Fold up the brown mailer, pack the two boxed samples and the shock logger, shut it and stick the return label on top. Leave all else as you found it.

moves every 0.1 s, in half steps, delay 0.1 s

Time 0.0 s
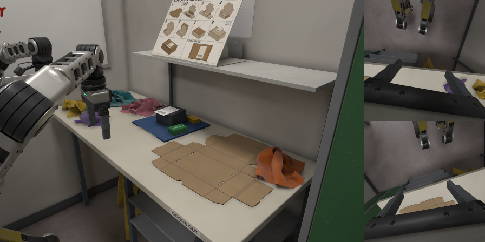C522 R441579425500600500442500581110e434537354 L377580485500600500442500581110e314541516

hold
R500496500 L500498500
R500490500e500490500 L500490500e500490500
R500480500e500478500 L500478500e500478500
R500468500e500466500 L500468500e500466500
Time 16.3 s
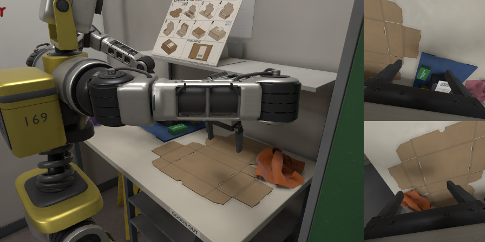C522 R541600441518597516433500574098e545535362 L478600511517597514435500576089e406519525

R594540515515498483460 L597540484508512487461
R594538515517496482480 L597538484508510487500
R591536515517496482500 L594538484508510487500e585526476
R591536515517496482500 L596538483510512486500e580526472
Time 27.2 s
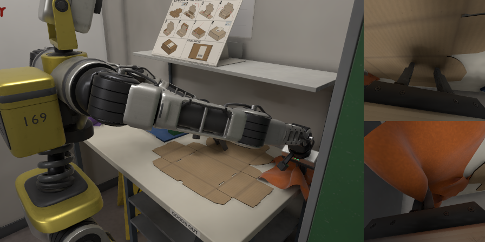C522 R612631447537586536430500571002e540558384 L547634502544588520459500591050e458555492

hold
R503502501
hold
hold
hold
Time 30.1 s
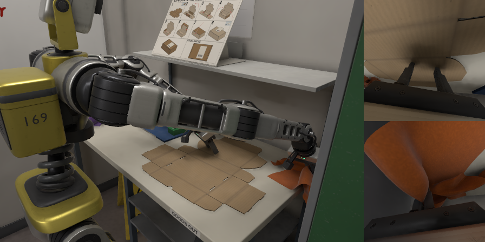C522 R621630444549584523437515577002e537559394 L534634493545587519461500592050e452547502

L455516482499502506500
L454516485
L454516487e485496517
Re500498500 L455516489e485494514
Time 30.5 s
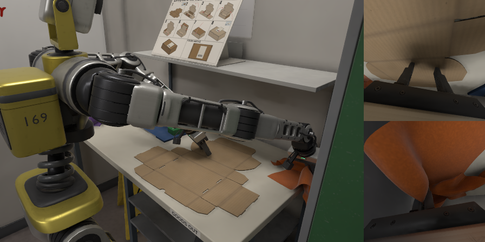C522 R620630444549584523437515577002e538559393 L526634490546587519461500592050e448545506

L458516491499502506500e487498513
Re498498504 L460516493e486500512
L461516495e486500512
L465516497
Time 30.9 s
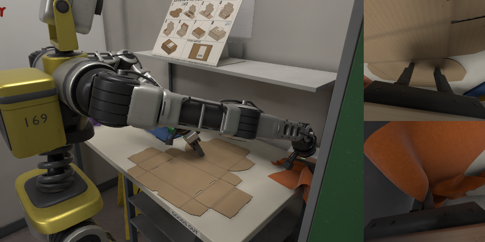C522 R621630444548584523437515576002e537558394 L520634488546587518462500593050e446543509

R500504500500500500500 L472516497
L480516499
hold
L488516500
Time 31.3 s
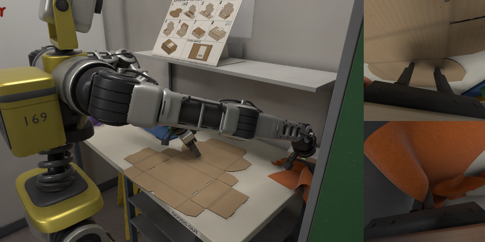C522 R621630444548584523437515576002e537559394 L517634488545587518462500593050e444543510

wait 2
R488486510506498501500 L486516500498504504500
R473472520510494501500 L482516498498506504500e490512507
R463466524514492500500 L479516497499508506500e487516509
R456466531516492502500 L481516496499510506500e487514509
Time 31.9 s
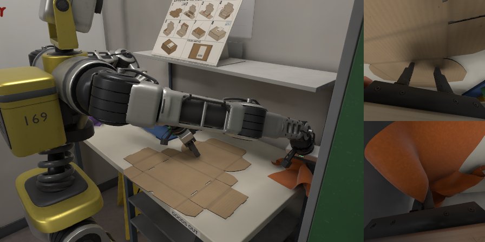C522 R617626447548583529435511575002e542553384 L516634488546587517465500594050e442544512

R452472536514492503500 L481516496499510506500e488512508
R451480542509494503500 L481516496499508506500e492506505
R452490543505496504500 L482516495501508504500
R451496546504498502500 L483516496501508504500
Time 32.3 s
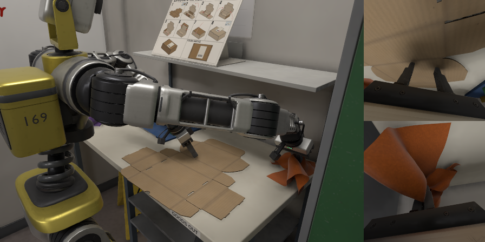C522 R606620455545581538432504573002e543550379 L514634487547587514471500596050e440544513

R453504545502498503500
R455512544502496503500
R460526538501496504500
R471542526495498508500
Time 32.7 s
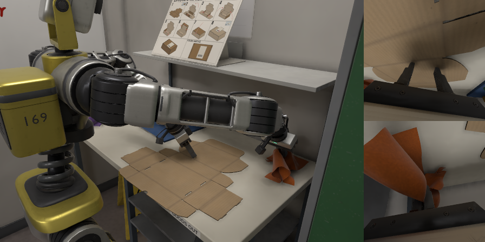C522 R596622464542581541430501571002e542551383 L514634487547587513474500596050e440544513

R483548514492500510500
R492542505493500507500
R496530501496500505500
R500514500497500502500
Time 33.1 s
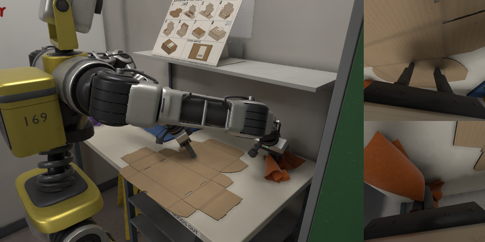C522 R593631467537585537430500571002e540556389 L514634487547587513474500596050e440544513

hold
hold
hold
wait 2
R498500501
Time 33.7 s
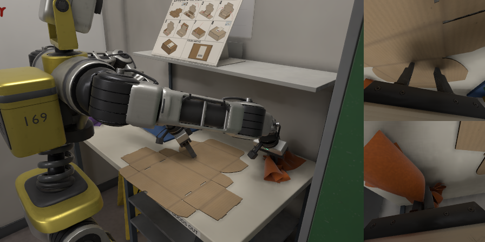C522 R593632467537586536430500571002e540556390 L514634487547587513474500596050e440544513

hold
hold
R494504494e503492491
R488506489e506490484
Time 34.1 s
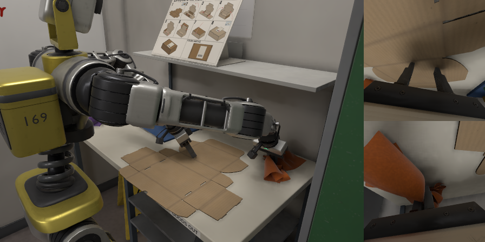C522 R592632466537586536430500571002e540555389 L514634487547587513474500597050e440544514

R486504485
R487504487501500502526 L490514499
R493504493 L490504499
R498498497500500500500 L490490499
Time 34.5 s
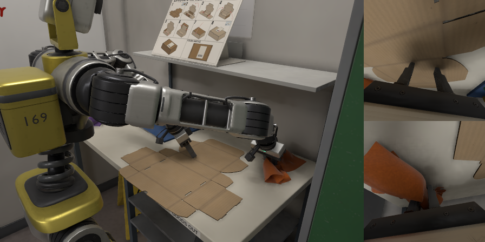C522 R590633464536586537430500571028e541554385 L513634486546588513474500597050e439544514

R491468494502500496500 L494468502
R483440485504500495500 L498448501
R473432477504500495500 L500442500e493456507
R463436476 L500446500
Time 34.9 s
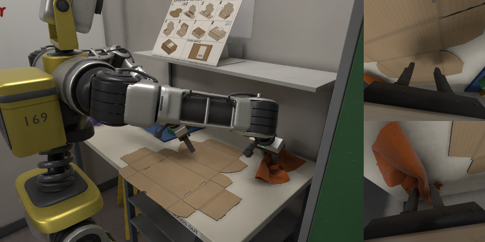C522 R587624461539584538430500571028e543550380 L512626486545588512474500597050e438540515

R456442473502500499500 L500468500
R459448474
R475468483
R492490495500500500500
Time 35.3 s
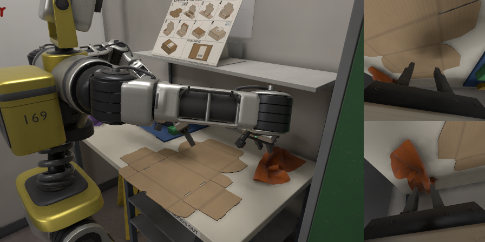C522 R578612456540583539430500571028e545542367 L512620486545588513474500597050e437534516

hold
hold
L500500500 B499500500
B491500500
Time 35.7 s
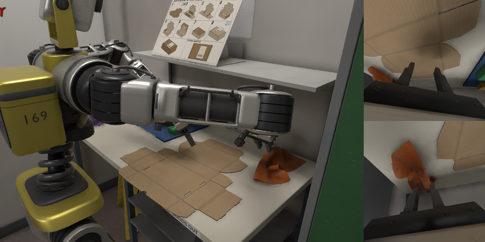C522 R578612456540583539430500571028e545542367 L512620486545588513474500597050e437534515

B476500500
R496498498 B461500500
B451500500
B449500500
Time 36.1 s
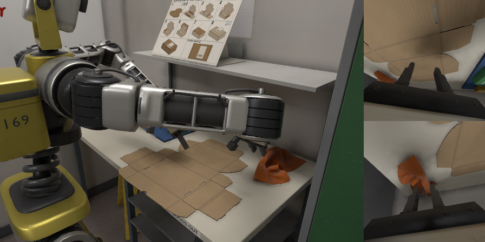C522 R567612446540583539430500571028e534543357 L501620477545588513474500597050e426534506

B453500500
B464500500
B481500500
hold
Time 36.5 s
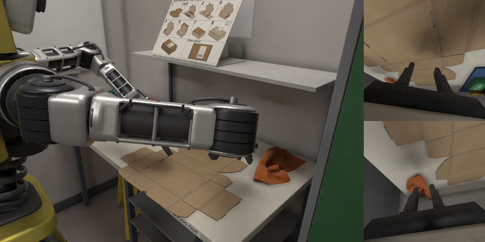C522 R554611435540583540430500571028e522543347 L489620465546588513474499597050e414534495

hold
hold
hold
hold
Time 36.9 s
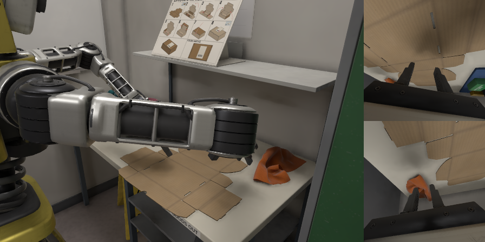C522 R555612436540583539430500571028e522543347 L490620466545588513474500597050e415534496

hold
R463510510497498514472 L473504470491494497460
R425518520496494527500 L445506438481486493460
R409520526496492531500 L436508427477482491465
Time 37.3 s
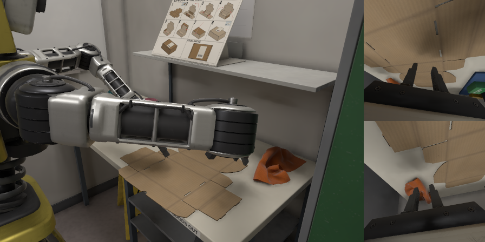C522 R548614438531587539429494570000e522543349 L484621460547588509469507595010e411537497

R410522523495494532500 L439510428477484491500e471538514
R410524523495494532500 L439510428477484491500e474546507
R411520525495494532500 L438508426477484491500e474552505
R410518523495494532500 L438508426477484491500
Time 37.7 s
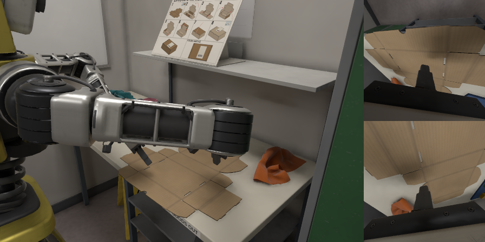C522 R528618443508593536429480567000e522546355 L470623444552585500459525588000e405547499

R412520522495494532500 L439510428478484493500
R413518523495494532500e493516533 L444518432478484493500e478572488
R413518523495492532500 L454528437480486491500e480574480
R411518525496492531500 L474548453490492492500e491568475
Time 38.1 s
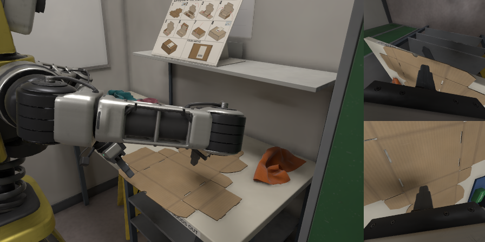C522 R509622448483593532432466565000e520550362 L458626429558581494451541577000e400563497

R416520521497494528500 L492562469e500556471
R448532512498496518500 L504560483502500496500e505542475
R483544504 L508548490502500496500
R499546498 L519540500509500492500
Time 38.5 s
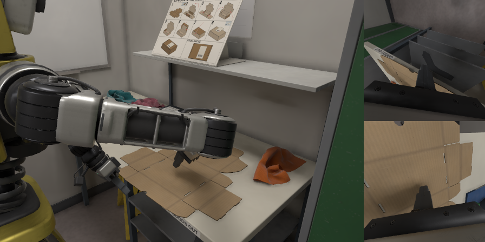C522 R497628451470591530435458563000e518554366 L458638425561579494451543576000e401571493

R502540499 L531532511514500488500
R502534499 L537514524515500486500
R500524500 L538494533513500487500e507492503
R500522500 L525470524507500493500e509476511
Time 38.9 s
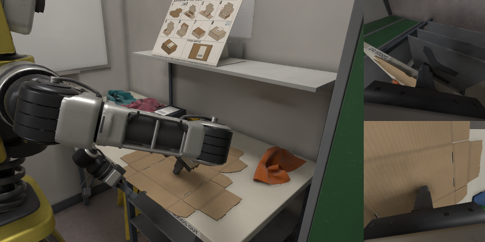C522 R497634451470590530435457563000e516559367 L465642429568573503455539581000e402575489

R500522500 L513450513e508470516
L509442511e506468517
L513442513e506466517
R499520496497500499500 L520442520e505460518
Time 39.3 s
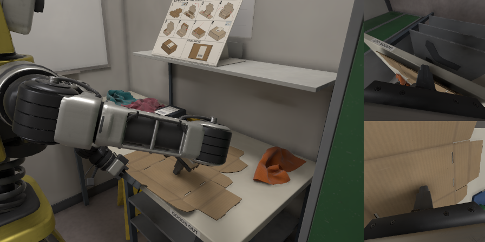C522 R497634452470590531435457563000e516559368 L467631431569573503456539581000e404569493

L526446526e505458518
L536454534e503456519
L542464542e499458517
L546480549e497466514
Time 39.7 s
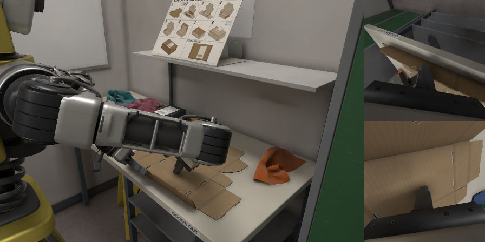C522 R497634452470590531435457563000e516559368 L473622437569573503456539581000e404560497

L545496547e498478508
L543508544e499486506
L538516540e499494503
L531522533e502502499
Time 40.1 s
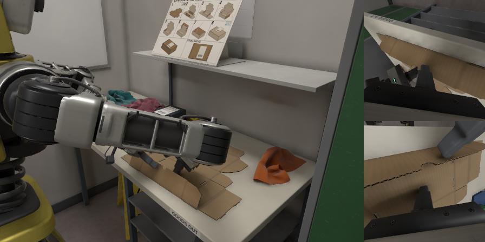C522 R497634452470590531436457563000e516559368 L481623445568573502456539581000e404557498

L524526525
L518528520
L514532517
R501504504500500500510 L498500497499500503500
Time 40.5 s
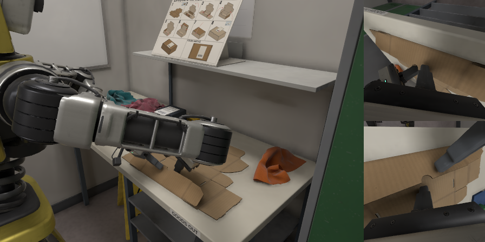C522 R498634451470590531435457563000e516559367 L485626448570571503457539581000e404558497

R501506504500500500505 L493496493
hold
R508508497
hold
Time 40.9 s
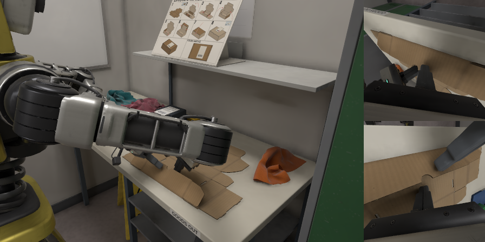C522 R497634452470590531436457563000e516559367 L484625447569572503456539581000e404558497

R502508499
R502514499
R502518499 L503512505
R502518499 L513524516498502501500
L517532522498504501500e502502499
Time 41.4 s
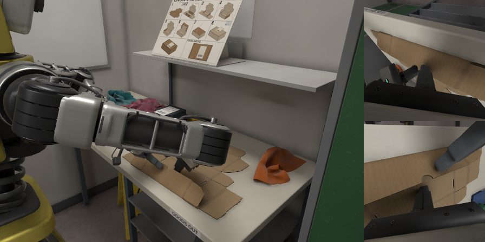C522 R498634452470590532436456563000e516559367 L485626448569572502457539582000e403558497

L513536520e504508495
L508540516e506510494
L507540514e506516491
L507540514e507512493
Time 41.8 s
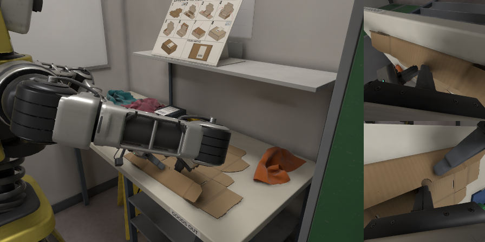C522 R498634452471590532435457563000e516559367 L486628449571571500460540582000e403558497

Le507512493
hold
hold
hold
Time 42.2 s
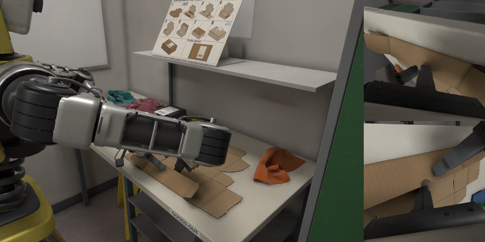C522 R498634452471590532435456563000e516560367 L486629450571571500460540582000e403559497

hold
hold
hold
hold
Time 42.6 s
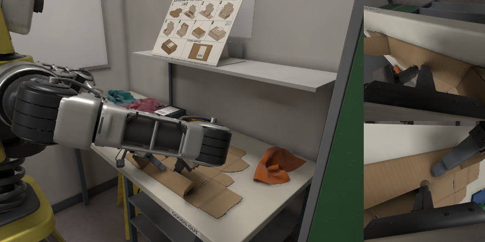C522 R498634452470590532436456563000e516560367 L487630450570571500459540582000e404559497

hold
hold
hold
hold
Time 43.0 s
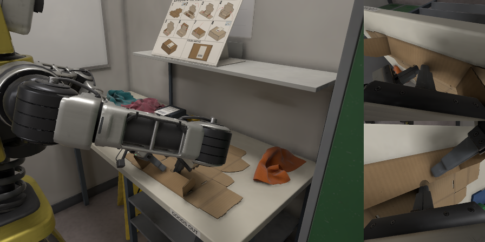C522 R498634452470590532436456563000e516559367 L487630450570571500459540582000e404559497

hold
hold
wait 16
L499516506
L495498503
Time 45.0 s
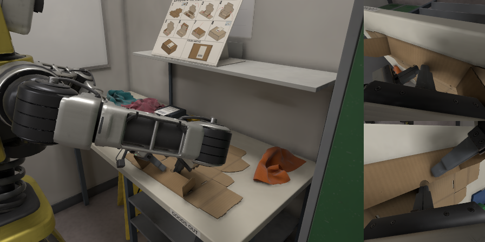C522 R498634452470590532435456563000e516559367 L487630450570571500459540582000e404559497

L491476497
L477464484
L468462473e497482507
L460476464
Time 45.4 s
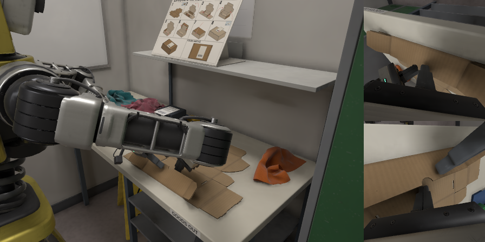C522 R498634452470590532436456563000e516559367 L484625448569572501458539582000e403557498

L459492460
L459500460
L464504464e502520492
L479504478
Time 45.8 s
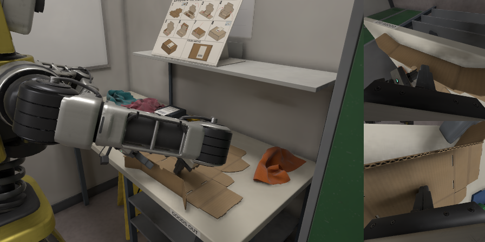C522 R498634452470590532436456563000e516559367 L474621439569572501458539582000e402559498

hold
hold
hold
hold
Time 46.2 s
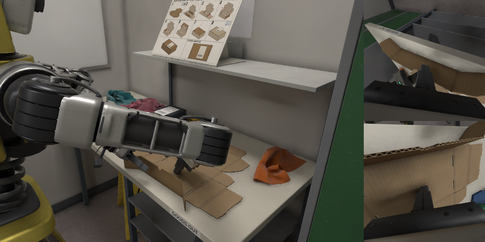C522 R498634452470590532436456563000e516559367 L472622437569572501458539582000e403559497

L501502502
L501504502
hold
L501504502
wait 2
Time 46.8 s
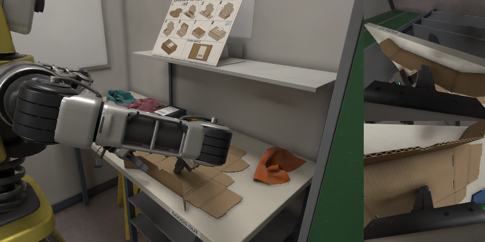C522 R498634452470590532436456563000e516559367 L472622437569572501458539582000e403560497

R506506506496502501500 L491470494
R513492508494504499500 L485442491499500503530
R523472502494504494500 L495446525497496514500e497438521
R528458491493502493540 L509468566495494522540e483424525
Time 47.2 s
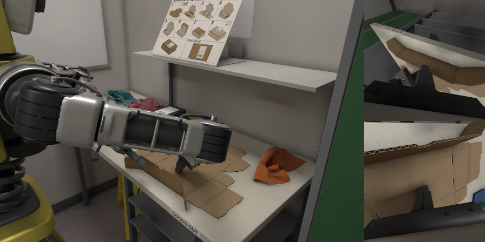C522 R500632453472591529436459566000e517557369 L470613438566575501455538581028e402553500

R538460482490500492540 L518480586494492528540e478424521
R548472478489500490540 L521488587492492529530e480430518
R556484476491500489530 L527494585493494526500
R559492476491500489500 L529502584493494526500
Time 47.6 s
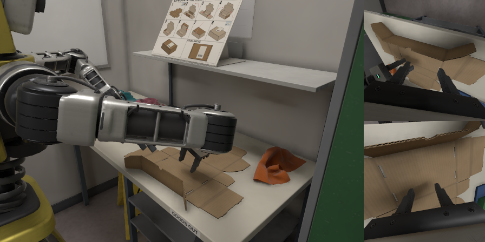C522 R510625448478595522434469568070e519552367 L475610457549587500444532577070e398539503

R560496478490500492500 L530510583494494528500
R560498478490500492500e501486502 L530520583494496528500
R560502478492500491500e502488506 L529528581494498528500
R561504480491500489500 L524534577494498528500
